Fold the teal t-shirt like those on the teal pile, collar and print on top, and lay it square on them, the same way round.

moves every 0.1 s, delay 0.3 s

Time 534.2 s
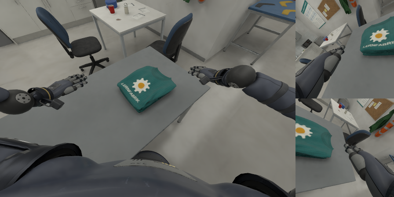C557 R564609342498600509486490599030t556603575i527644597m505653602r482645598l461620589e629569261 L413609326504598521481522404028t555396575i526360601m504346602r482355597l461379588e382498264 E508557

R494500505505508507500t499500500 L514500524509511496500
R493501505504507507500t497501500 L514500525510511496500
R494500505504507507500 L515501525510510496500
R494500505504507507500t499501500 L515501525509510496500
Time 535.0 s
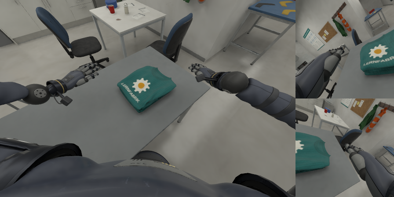C557 R559609346484596521507480598029t555604575i527644597m505653602r482645598l461620588e628573261 L425609345521589541460545421028t555396575i526360601m504347602r482355597l461379588e368521264 E508557

R495501504503506506500t501500500 L512500519505507496500
R496500504504505505500t501500500 L510500517505506497500
R497500503503505504500 L509500514504505498500
R496500503503504504500 L508501513503504498500
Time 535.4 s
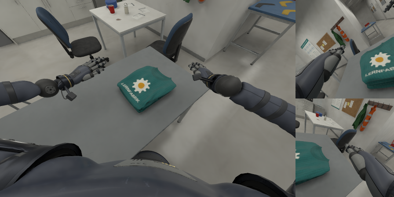C557 R557609349478593529520475595029t555604574i527644597m505653602r482645598l461621588e627577261 L431609355532583546453556432028t555396575i526360601m504347602r482355597l461379588e363542263 E508557

R495500503503505505500t501500500 L508500514503504497500
R495501504503506505500 L511500516504505497500
R495501504504506506500t499500500 L513501517503505498500
R495502504504506506500t497501500 L514501517502504498500
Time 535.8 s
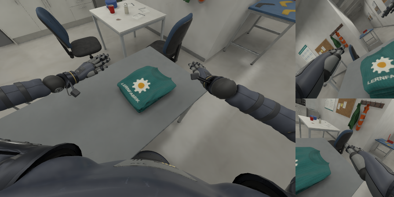C557 R555609351474590535528472592029t556604574i527644597m505653602r482645598l461621588e625581262 L435609362538579548450561439028t555396575i526360601m504347602r482355597l461379588e363557264 E508557

R495501504504507506500t496501500 L513499515502503498500
R494500504504507506500t499500500 L513499513
R494500504504507506500 L513500512501500499500
R494501504503506506500 L513500512500500499500
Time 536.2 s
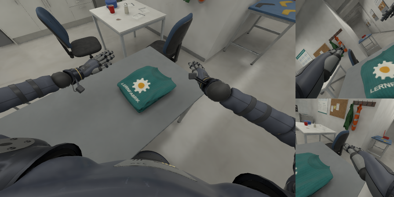C557 R552610352470585542539470587030t556604574i527644597m505653602r482645598l461621588e622585262 L440610369544576548448565445028t555396575i526360601m504347602r482355597l461379588e366564270 E508557

R495501505503506506500 L512500512500500499500
R495501505504506506500e492509504 L512499511499501499500
R495501504504507506500 L513500511498501498500
R494501503504507506500 L512499511498500498500
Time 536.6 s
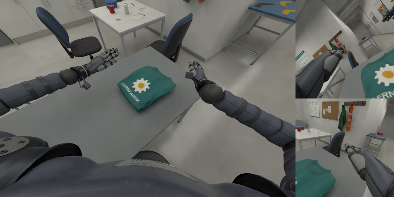C557 R549610355466579551551470581030t555604574i527644597m505653602r482645598l461621588e618592264 L447609375547574548449567446028t555396575i526359601m504347602r482355597l461379587e369568278 E508557

R494501504504506506500 L512500511498500498500
R494501504504506505500 L512499511497501498500
R494501504503506505500 L513499511496501498500
R494501504503506506500 L512499511496501497500
